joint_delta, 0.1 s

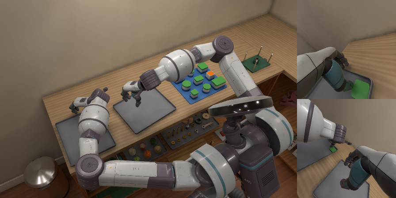R joints 148 10 -90 103 76 -81 80, 653 241 192, 0 0 -100, 96 29 0, 53, tips 21 21 153, 34 95 155, 9 95 154. L joints 139 61 -107 97 48 -78 86, 863 484 38, 13 13 -98, -71 -68 -18, 58, tips 21 -19 153, 34 -98 155, 9 -97 154. Torso joints 279. Base. Camera -148 640 1248, 55 -35 -76, -55 -84 -1

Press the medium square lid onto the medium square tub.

R500500500500500500500501t500500500i500500500m500500500 L500502501501505502493501t500500500i500501500m500500500 B500500500
